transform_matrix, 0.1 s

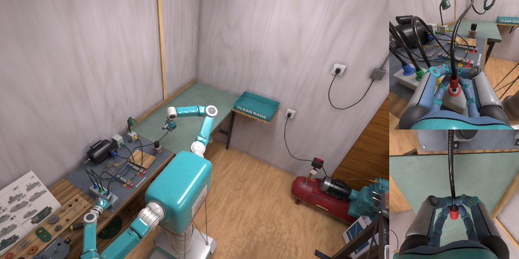R 379 -422 1060, 23 -20 -95, 62 -73 30, 14, tips 0 -9 122, 9 0 121, 0 18 124, -17 0 124. L 413 223 965, 33 -92 -21, -61 -38 70, 14, tips 0 9 122, 10 0 121, 0 -18 124, -17 0 124. Base. Camera -421 681 2226, 35 -67 -65, -87 -49 4
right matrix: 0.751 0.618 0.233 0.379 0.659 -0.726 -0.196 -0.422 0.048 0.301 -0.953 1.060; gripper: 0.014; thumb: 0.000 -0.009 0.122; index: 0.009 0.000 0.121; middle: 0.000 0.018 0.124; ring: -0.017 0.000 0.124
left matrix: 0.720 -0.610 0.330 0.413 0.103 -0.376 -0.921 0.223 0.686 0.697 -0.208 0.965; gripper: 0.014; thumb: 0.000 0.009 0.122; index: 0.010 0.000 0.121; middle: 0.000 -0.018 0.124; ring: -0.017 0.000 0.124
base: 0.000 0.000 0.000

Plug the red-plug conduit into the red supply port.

right matrix: 0.751 0.618 0.233 0.378 0.659 -0.726 -0.196 -0.422 0.048 0.301 -0.953 1.060; gripper: 0.000; thumb: 0.000 0.011 0.107; index: -0.019 0.000 0.098; middle: 0.000 -0.019 0.097; ring: 0.020 0.000 0.097
left matrix: 0.721 -0.610 0.331 0.413 0.104 -0.376 -0.921 0.224 0.686 0.698 -0.208 0.960; gripper: 0.000; thumb: 0.000 -0.012 0.107; index: -0.020 0.000 0.098; middle: 0.000 0.019 0.097; ring: 0.021 0.000 0.096
